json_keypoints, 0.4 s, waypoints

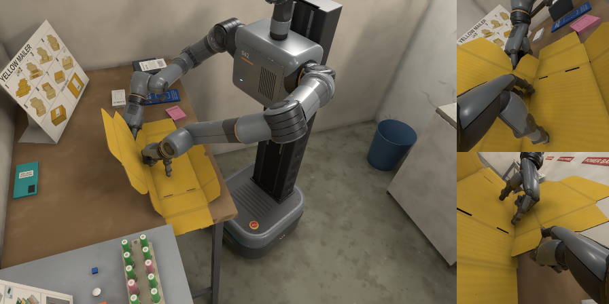R 532 -232 824, 30 4 -95, 70 66 25, 0, tips 35 77 94, 30 110 121, 6 40 64, -13 38 59. L 530 -65 822, 6 -4 -100, -21 98 -5, 58, tips 16 5 123, 28 -97 125, 6 -44 75, -13 -40 67. Base. Camera 908 673 1743, -48 -49 -72, -75 66 5
{"right": {"points": [496.0, -236.9, 938.3, 525.4, -238.4, 821.6, 539.5, -225.1, 826.7], "thumb": [35.4, 77.0, 94.1], "index": [29.5, 110.1, 120.5], "middle": [5.6, 40.2, 64.3], "ring": [-13.0, 37.6, 59.3]}, "left": {"points": [523.6, -60.2, 941.2, 522.3, -26.7, 819.5, 538.7, -103.3, 823.5], "thumb": [16.5, 4.7, 123.2], "index": [28.1, -96.8, 125.1], "middle": [5.6, -43.7, 74.9], "ring": [-13.1, -40.3, 66.7]}, "base": [0.0, 0.0, 0.000]}

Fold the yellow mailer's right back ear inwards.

{"right": {"points": [498.9, -224.8, 935.2, 528.6, -230.9, 818.7, 543.5, -218.6, 823.5], "thumb": [35.5, 77.7, 94.6], "index": [29.6, 110.2, 120.7], "middle": [5.6, 40.4, 64.9], "ring": [-12.8, 37.6, 59.3]}, "left": {"points": [524.0, -60.6, 939.2, 522.7, -28.8, 817.5, 538.7, -103.0, 821.6], "thumb": [18.2, 2.0, 124.2], "index": [28.1, -97.2, 125.0], "middle": [5.6, -43.7, 75.1], "ring": [-13.2, -40.4, 66.9]}}
